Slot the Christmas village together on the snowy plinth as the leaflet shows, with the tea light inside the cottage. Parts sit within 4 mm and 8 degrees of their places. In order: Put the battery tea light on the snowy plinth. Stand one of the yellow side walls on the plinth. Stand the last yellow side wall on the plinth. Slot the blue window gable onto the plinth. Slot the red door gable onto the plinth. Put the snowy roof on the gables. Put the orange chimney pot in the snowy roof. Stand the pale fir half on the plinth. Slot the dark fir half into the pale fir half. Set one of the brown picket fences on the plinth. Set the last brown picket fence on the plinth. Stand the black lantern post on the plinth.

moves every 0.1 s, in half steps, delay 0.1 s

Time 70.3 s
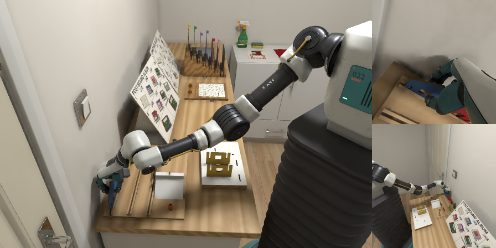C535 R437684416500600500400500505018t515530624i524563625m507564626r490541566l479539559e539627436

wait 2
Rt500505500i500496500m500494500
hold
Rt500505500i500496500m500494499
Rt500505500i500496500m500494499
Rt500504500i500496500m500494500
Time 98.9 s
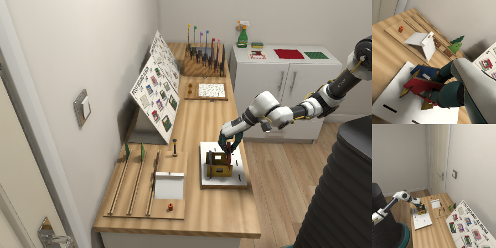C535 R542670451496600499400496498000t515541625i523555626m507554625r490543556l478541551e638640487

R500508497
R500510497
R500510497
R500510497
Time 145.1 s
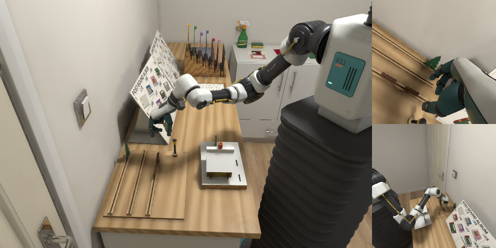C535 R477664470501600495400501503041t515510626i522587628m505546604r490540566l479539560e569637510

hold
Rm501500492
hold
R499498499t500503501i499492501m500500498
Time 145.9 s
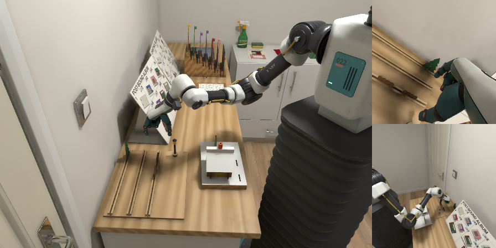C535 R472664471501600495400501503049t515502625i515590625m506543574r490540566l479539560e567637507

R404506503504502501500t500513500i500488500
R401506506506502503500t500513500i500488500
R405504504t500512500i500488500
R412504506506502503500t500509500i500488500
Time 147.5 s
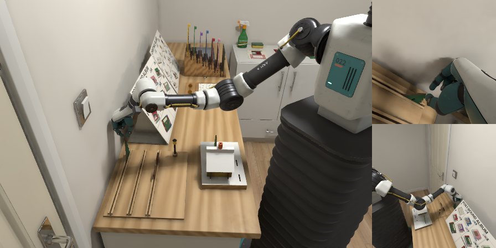C535 R439667473500600500400500505003t515533623i516558624m506544573r490540565l479539559e543627482

Rt500498501r500500501
R503496500m500500501
hold
R503500500
R504510501
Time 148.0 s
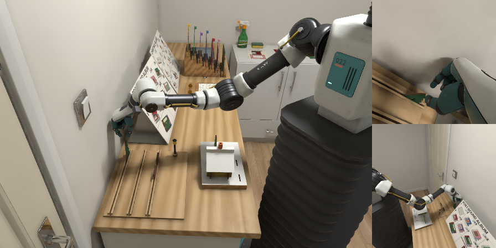C535 R439667473500600500400500505008t515531624i516563626m506544574r490540566l478539559e543627482

R506520500
R506522500
R504520498
R501522499
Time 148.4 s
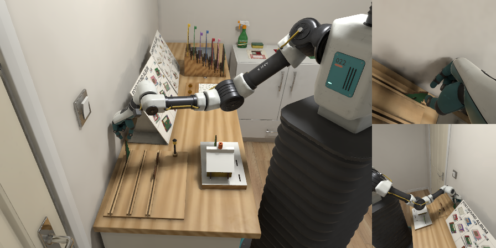C535 R439671473500600500400500505008t515531624i516563626m506544574r490540566l478539559e543628482

R503526500
R503522500
R503514500
hold
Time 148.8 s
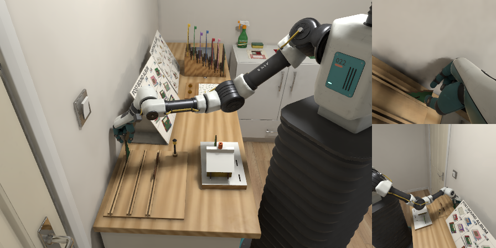C535 R439676473500600500400500505008t515531624i516563626m506544574r490540566l478539559e544628481

hold
hold
hold
Rt500504500i500495500
Ri500494500
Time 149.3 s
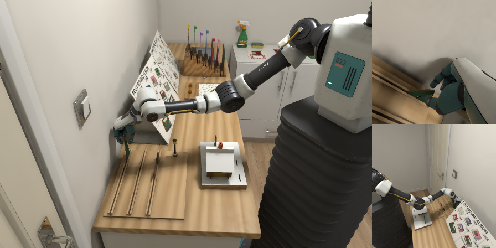C535 R439677473500600500400500505008t515531624i516563626m506544574r490540566l478539559e544629480

hold
Rt500503501i501494500
Rt500503500i501494500
Rt500504500i501494499
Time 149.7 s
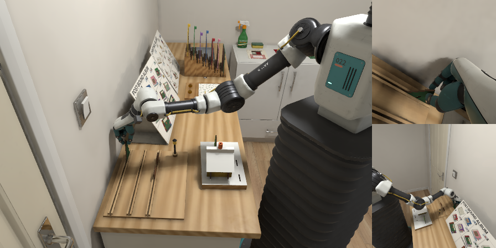C535 R439677473500600500400500505000t515535625i516556626m506544574r490540566l478539559e544629480

R504492498t500505500
R508472497501496501500t500502499i500497499
R517448494501490501500t500507498i501492498m500500499r500500499l501500499
R534438488500478503500t501511495i502486495m500500497r500500497l501500497
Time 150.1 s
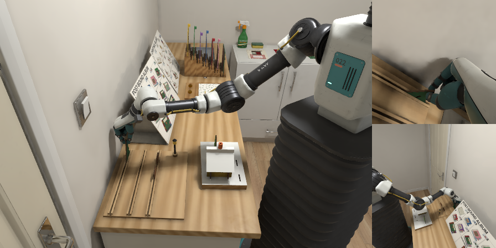C535 R440675473500600500400500504000t515537625i516553626m506544574r490540566l478539559e544629481

R555444480499468501500t501514495i503484494
R566456474499460501500m500500497r500500497
R568462471499458501500t502515495m500500497r500500497l501500497
R568468471499456501500m500500497
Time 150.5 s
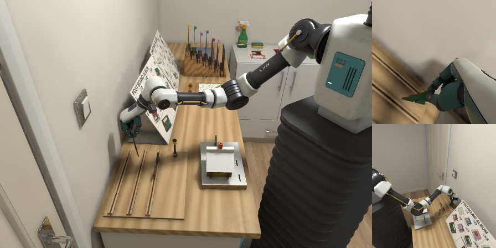C535 R449665469498600500401498483000t514538624i518551626m506544571r490540563l479539556e550632490

R568470471499456501500m500500497r500500497
R568472471499456501500t503514495m500500497r500501497l500500498
R567474472497458500500
R567476472497458500500m500500497r500501497l500501498
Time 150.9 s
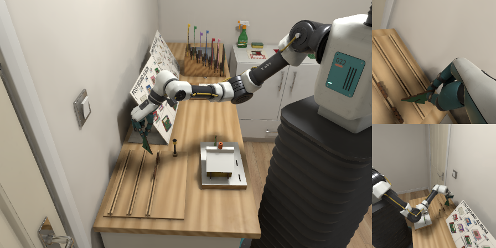C535 R462660464496600499410496456000t514538624i518551626m506544567r490540559l479539553e556633502

R567476472497456500500
R566476471497456500500t504514495m500500497r500501498
R566478471497456500500
R566478471497458500500m500501498r500501499l500501499
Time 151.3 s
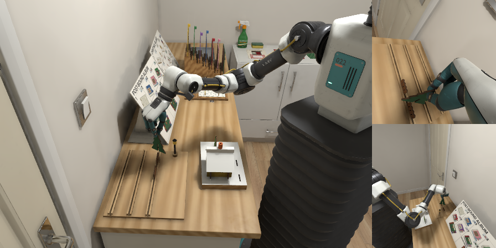C535 R474656459496600497426495432000t515538624i518551626m506544564r490541557l479540552e560629514

R566480471497458500500
R564478472497458500500
R564480472497458500500r499501499l500501500
R561482473497458500500
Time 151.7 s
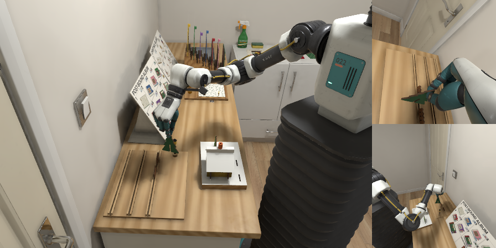C535 R487652454497600495448494415000t515538624i518551626m506545563r490542556l478541551e562623523

R554484474496464499500
R536488482496476499500
hold
hold
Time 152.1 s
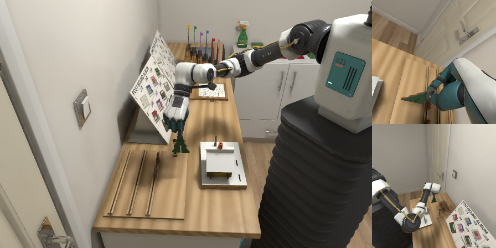C535 R496650450498600493467492406000t515538624i518551626m506545563r490543556l478542551e562617528

R500498497500500500500t505515495
hold
hold
hold
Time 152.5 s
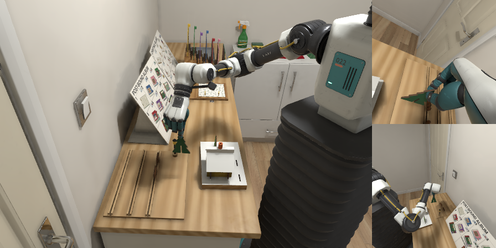C535 R496650450498600493467492406000t517538624i518551626m506545563r490543556l478542551e562616529

hold
R498498496
hold
hold
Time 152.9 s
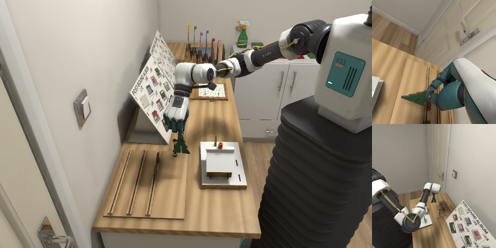C535 R496650449498600492467492406000t517538624i518551626m506545563r490543556l478542551e562617528

hold
hold
B497499491
B491497475
B484496456
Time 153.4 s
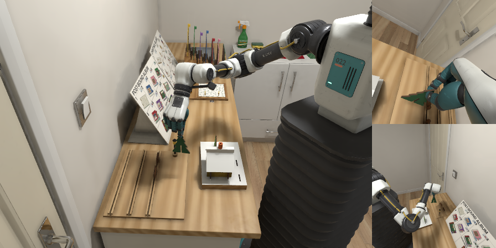C535 R496650452498600493465493406000t517538624i518552626m506545563r490543556l478542551e563617529

B478495442
B475494435
B475493436
B479494445
